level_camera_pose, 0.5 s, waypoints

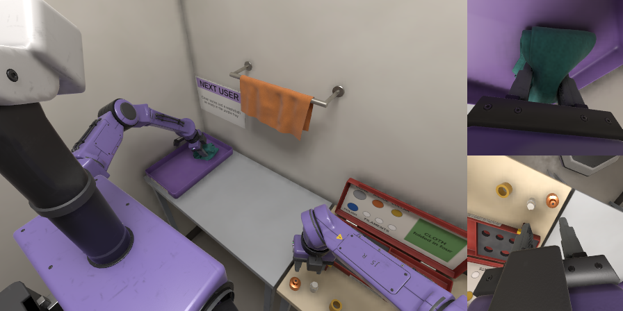R 156 686 281, 0 100 0, -99 0 15, 46. L -201 802 917, 27 92 29, 4 -31 95, 41. Base. Camera 1638, -5 68 73, 100 7 0
R539671320500600500401500515046 L450700479527592529504469595041 B500500500

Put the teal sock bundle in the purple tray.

L450699479527591530504468595072
